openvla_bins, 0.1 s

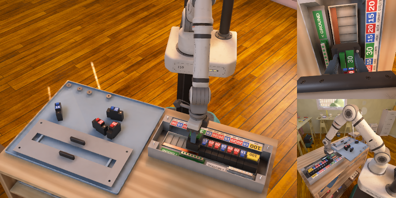R 190 149 1457, 1 73 68, 40 -63 67, 39. Base. Camera 2003, -2 -73 -68

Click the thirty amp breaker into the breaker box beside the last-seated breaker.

129 129 129 128 129 127 3 128 128 128
